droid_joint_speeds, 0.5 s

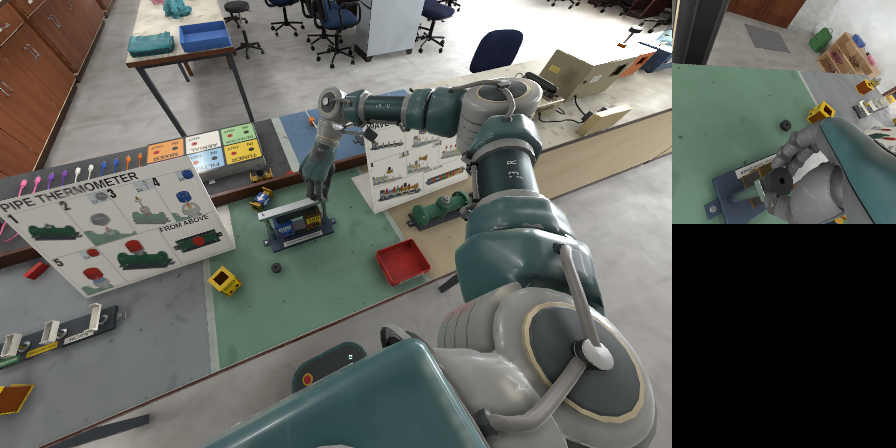R joints 90 45 -106 78 -49 79 78, 517 -169 168, 1 1 -100, -58 81 0, 21, tips 16 29 125, 24 64 125, 6 65 125, -10 41 58, -22 41 53. Torso joints 802. Base. Head -24 57. Camera 118 -34 659, 49 -22 -84, -41 -91 0

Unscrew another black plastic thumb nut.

[0.05, -0.46, -0.10, -0.16, -0.52, 0.77, -1.47, 0.93, 0.000, 0.000, 0.000, 0.000, 0.000, 0.000, 0.000, 0.000, 0.000, 0.000, 0.001, -0.003, -0.001, 0.002, -0.003, 0.000, 0.000, 0.000, 0.000, 0.00, 0.00]
